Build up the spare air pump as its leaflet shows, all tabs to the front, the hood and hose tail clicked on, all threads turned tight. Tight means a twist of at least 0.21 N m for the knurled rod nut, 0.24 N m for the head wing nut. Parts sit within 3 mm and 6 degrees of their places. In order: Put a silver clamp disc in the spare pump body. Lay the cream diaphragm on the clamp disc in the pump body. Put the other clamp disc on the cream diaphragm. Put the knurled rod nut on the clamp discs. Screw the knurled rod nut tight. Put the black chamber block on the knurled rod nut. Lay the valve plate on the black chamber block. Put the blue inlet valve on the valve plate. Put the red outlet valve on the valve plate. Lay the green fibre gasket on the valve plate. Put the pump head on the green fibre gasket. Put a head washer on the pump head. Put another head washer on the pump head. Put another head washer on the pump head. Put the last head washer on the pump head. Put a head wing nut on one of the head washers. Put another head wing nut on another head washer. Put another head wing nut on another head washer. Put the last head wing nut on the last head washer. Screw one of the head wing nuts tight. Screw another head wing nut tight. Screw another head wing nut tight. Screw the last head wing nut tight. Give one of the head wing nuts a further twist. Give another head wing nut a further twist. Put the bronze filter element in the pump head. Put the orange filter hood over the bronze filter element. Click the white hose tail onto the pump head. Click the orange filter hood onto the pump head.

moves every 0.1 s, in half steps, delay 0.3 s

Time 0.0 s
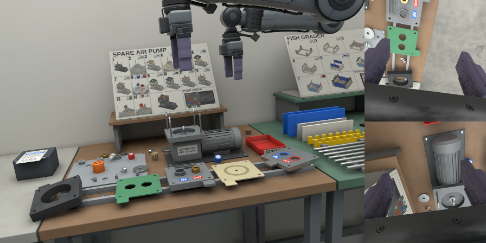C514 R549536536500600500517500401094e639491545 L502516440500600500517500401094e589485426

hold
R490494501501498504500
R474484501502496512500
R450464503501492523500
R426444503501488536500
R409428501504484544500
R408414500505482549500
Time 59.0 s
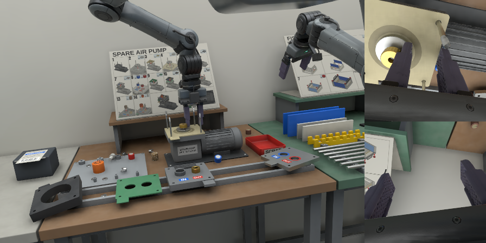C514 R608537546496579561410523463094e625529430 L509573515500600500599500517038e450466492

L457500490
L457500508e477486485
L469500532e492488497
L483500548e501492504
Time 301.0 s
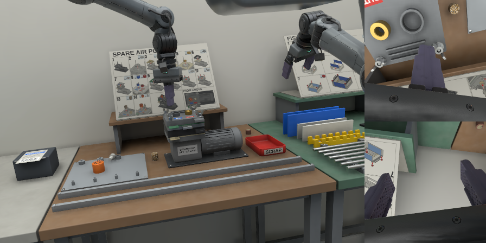C514 R611537545498579561409523466094e623530430 L488553521500600500406500535000e433453485

L490496506500608500500e503478503
L488500505500608500500e501480502
L490504503500608500500
L490506503500606500500
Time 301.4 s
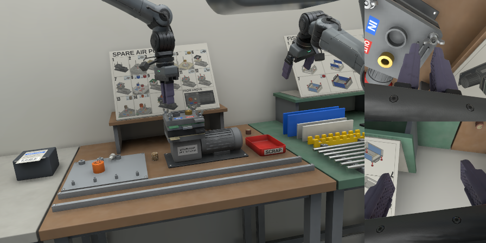C514 R611537545498579561409523466094e623530429 L487552521500600500451500587019e433448485

L493510504500606500500
L493512504500604500500e501502502
L496512501500586500500e496506498
L497508500500562500500
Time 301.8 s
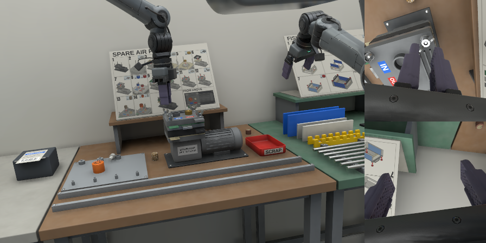C514 R611537545498579561409523466094e624530429 L484553522500600500530500595019e434444486

L498504501500534500500
hold
hold
hold
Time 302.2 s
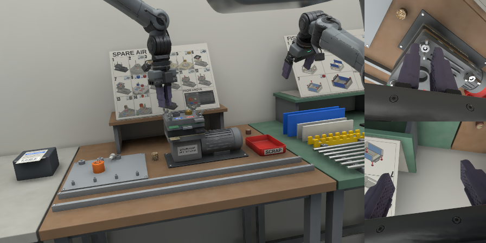C514 R611537545498579561409523466094e624529429 L483555523500600500583500555019e434445486

L500506500502498499494
L502514499
L500518497500504500500
L500516500500514500500
L500510500502540499500e496510498
